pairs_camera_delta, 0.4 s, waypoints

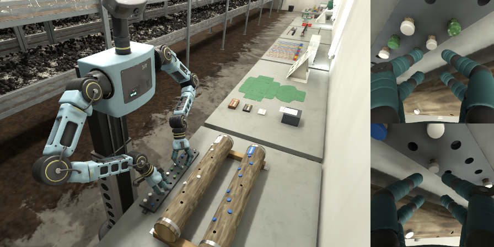R -93 289 1075, 46 65 60, -29 -53 80, 25, tips 19 -20 131, 19 21 131, -19 20 131, -19 -20 131. L -11 207 1205, 12 99 9, 96 -14 25, 24, tips 19 20 131, 19 -21 131, -19 -20 131, -19 20 131. Base. Camera 898, 3 -83 -55

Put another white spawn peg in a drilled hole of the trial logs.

R: position x=-3 y=+15 z=+10 rotation rx=+0.1 ry=-0.1 rz=+0.2 grip=+1 thumb thumb_x=+0 thumb_y=+0 thumb_z=+0 index index_x=+0 index_y=+1 index_z=+1 middle middle_x=+0 middle_y=-1 middle_z=+0 ring ring_x=+0 ring_y=+1 ring_z=+0 | L: position x=-1 y=+15 z=+10 rotation rx=-0.1 ry=+0.0 rz=+0.1 grip=+1 index index_x=+0 index_y=+0 index_z=+0 middle middle_x=+0 middle_y=+0 middle_z=+0 ring ring_x=+0 ring_y=+0 ring_z=+0 | base forward=+0 left=+0 turn_left=+0.0
